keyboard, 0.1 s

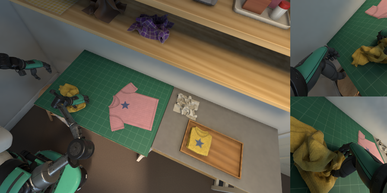R -360 989 458, -1 100 0, 66 1 75, 69, tips 15 6 124, 21 89 125, 4 90 125, -13 88 122, -27 87 110. L -567 821 574, 1 100 -1, -62 0 -79, 60, tips 15 -9 124, 21 -84 125, 4 -84 125, -13 -85 122, -28 -87 109. Base. Camera 1007, 10 87 48, 99 -12 0

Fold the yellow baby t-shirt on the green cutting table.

R> a1 s1 x47 thumb 1 12 -4 index 0 -8 -1 middle 0 -5 0 ring 0 -3 0 little 0 -3 0
